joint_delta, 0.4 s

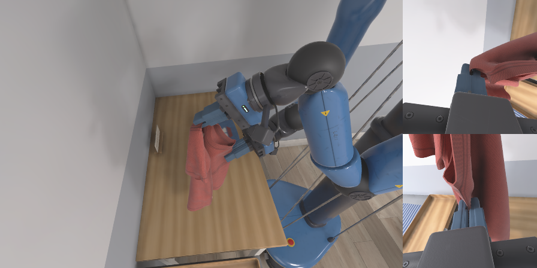R joints -45 -12 119 -41 -45 41, 482 33 353, 92 25 -31, 26 -97 0, 6. L joints -22 16 136 -5 -97 -87, 551 45 525, 79 -22 -57, -55 15 -82, 3. Torso joints 845. Base. Camera 563 336 815, -2 -65 -76, -99 11 -6

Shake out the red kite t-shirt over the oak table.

R569502559664464215497 L516486502511501506499 B500500500
